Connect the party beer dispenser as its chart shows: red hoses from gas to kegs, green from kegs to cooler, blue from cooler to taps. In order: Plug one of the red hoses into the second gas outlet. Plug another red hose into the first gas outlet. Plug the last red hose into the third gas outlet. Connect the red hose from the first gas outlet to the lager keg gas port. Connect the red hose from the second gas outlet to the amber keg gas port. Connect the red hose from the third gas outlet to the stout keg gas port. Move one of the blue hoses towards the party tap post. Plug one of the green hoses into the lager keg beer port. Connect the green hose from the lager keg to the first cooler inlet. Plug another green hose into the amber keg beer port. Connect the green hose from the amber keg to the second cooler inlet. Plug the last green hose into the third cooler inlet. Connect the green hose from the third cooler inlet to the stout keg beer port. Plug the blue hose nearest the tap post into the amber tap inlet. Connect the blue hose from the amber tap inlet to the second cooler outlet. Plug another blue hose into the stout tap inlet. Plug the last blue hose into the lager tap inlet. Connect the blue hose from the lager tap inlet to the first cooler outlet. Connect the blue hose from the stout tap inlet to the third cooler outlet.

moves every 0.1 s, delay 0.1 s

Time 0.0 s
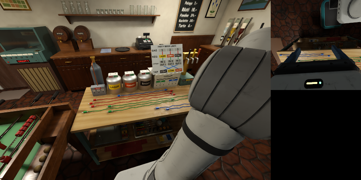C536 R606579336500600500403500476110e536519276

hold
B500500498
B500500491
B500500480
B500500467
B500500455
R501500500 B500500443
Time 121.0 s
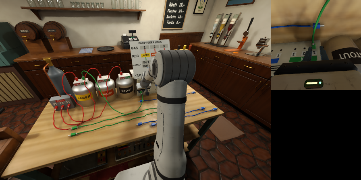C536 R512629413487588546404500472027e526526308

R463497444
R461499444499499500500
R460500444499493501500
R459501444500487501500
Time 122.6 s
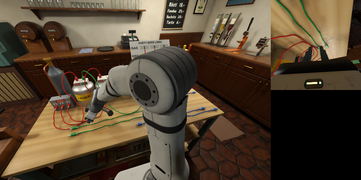C536 R423628340451587500500500400027e508523289

R435501496500475502500
R442503502500481501500
R462510504500489501500
R481516503500495501500
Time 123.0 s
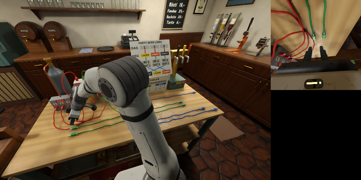C536 R401629340452587486527500404027e494529297

R493513502
R497508501
R500504500
hold
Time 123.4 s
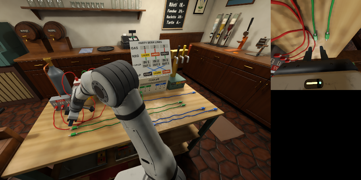C536 R399635340452586485529500404027e488533301

hold
hold
R500503500500500500497
R501508500
R503515500500499500500
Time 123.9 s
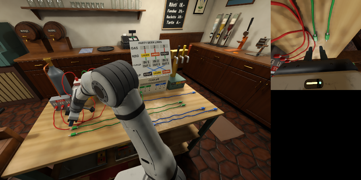C536 R399635340452586485529500404024e488533301

R504519499
R503520499500499500500
R502517499
R502512496
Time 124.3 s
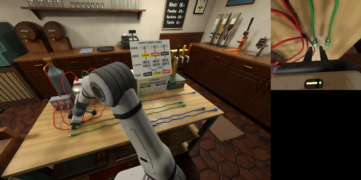C536 R400644340452586485531500405024e486535304

R503509493
R502507492
R501507495
R501506497
